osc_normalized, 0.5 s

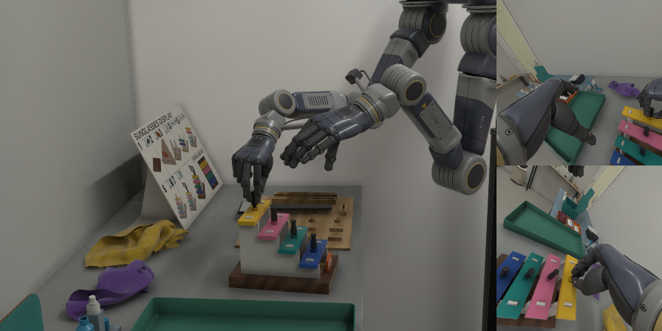R 603 195 985, 15 20 -97, 50 83 24, 4, tips 14 34 124, 23 51 126, 6 55 125, -10 43 56, -22 42 50. L 512 352 1100, 46 -15 -87, -80 -49 -34, 96, tips 15 12 123, 21 -106 124, 4 -106 125, -13 -107 122, -28 -104 102. Base. Camera 751 1622 1438, -9 -96 -26, -99 11 -4

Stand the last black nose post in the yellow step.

[-0.004, -0.002, -0.025, 0.000, 0.000, 0.000, 1.00, -0.006, -0.023, 0.007, 0.000, 0.009, 0.006, 0.000, 0.009, 0.005, 0.000, 0.000, 0.000, 0.000, 0.000, 0.000, 0.000, 0.000, 0.000, 0.000, 0.000, 0.000, -1.00, 0.000, 0.000, 0.000, 0.000, 0.000, 0.000, 0.000, 0.000, 0.000, 0.000, 0.000, 0.000, 0.000, 0.000, 0.000, 0.000, 0.000, 0.000]
